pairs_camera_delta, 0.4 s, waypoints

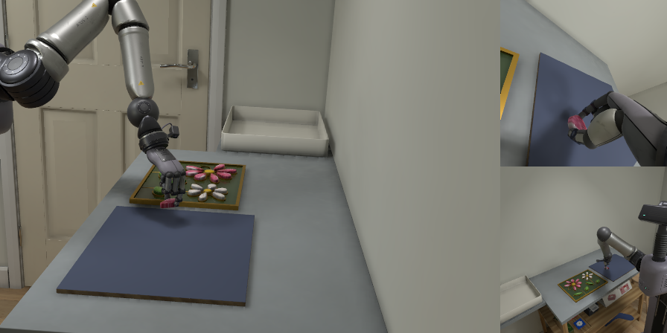R -170 72 1300, -5 95 29, 67 25 -70, 11, tips 13 22 104, 13 55 105, 5 37 54, -8 35 48. Base. Camera 520, 5 -95 -30

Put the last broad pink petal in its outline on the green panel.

position x=+16 y=-39 z=+126 rotation rx=+1.6 ry=-21.7 rz=-6.7 grip=-11 thumb thumb_x=+1 thumb_y=+11 thumb_z=-3 index index_x=+1 index_y=-9 index_z=-2 middle middle_x=+0 middle_y=+1 middle_z=-1 ring ring_x=+0 ring_y=+1 ring_z=-1 | base forward=+0 left=+0 turn_left=+0.0
